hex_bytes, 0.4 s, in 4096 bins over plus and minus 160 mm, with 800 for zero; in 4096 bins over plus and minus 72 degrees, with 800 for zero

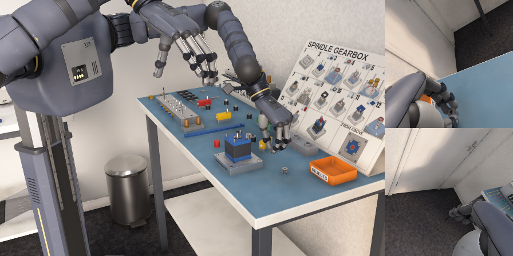R -25 192 729, 0 100 0, 87 0 -49, 96, tips 15 -12 123, 21 106 124, 4 106 125, -13 107 122, -28 104 102. L 194 476 993, -1 100 2, -66 -2 75, 7, tips 15 -36 124, 24 -58 125, 6 -58 125, -10 -43 56, -22 -42 51. Base. Camera 575, -2 38 92, 100 5 0

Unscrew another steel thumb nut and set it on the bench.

8008008008008008000008008008008008008008008008008008008008008008007F77D3A678097F9A85FFF800800800800800800800800800800800800800800800800800800
